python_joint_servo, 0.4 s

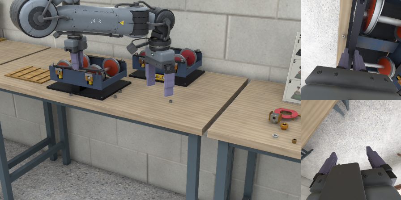R joints -50 1 -1 137 2 -87 -1, 160 -246 210, 0 0 -100, 0 -100 0, 94. L joints 30 76 -109 123 -17 -44 47, 108 331 129, 1 -1 -100, 86 51 0, 19. Torso joints 697. Base. Camera -439 -1191 638, 47 79 -39, 86 -52 0
right.servo_j([-0.874, 0.010, -0.012, 2.394, 0.040, -1.519, -0.021])
right.gripper.move(0.094)
left.servo_j([0.532, 1.327, -1.894, 2.150, -0.290, -0.760, 0.813])
left.gripper.move(0.019)
torso.move(0.697)
base.move(0.000, 0.000, 0.000)

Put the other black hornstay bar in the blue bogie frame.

right.servo_j([-0.874, 0.011, -0.014, 2.397, 0.040, -1.520, -0.018])
left.servo_j([0.535, 1.336, -1.886, 2.161, -0.317, -0.771, 0.829])
left.gripper.move(0.010)
torso.move(0.696)
